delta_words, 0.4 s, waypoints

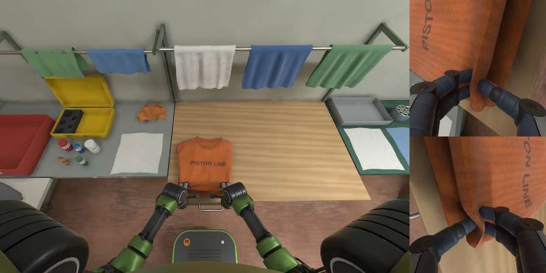R 97 963 277, -10 78 61, 8 -61 79, 2, tips 0 -9 142, 12 10 145, -12 10 145. L -98 964 276, 9 78 62, 8 61 -79, 2, tips 0 8 142, 12 -12 145, -12 -11 146. Base. Head 0 58. Camera 1834, 0 85 53, 100 0 0

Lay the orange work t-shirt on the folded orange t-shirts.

R right 1 down 3 near 7 tipaway 3 close 2t500517491i500486494m500485493 L left 1 down 3 near 7 tipaway 2 close 2t500484492i500516493m500516493 B500500500
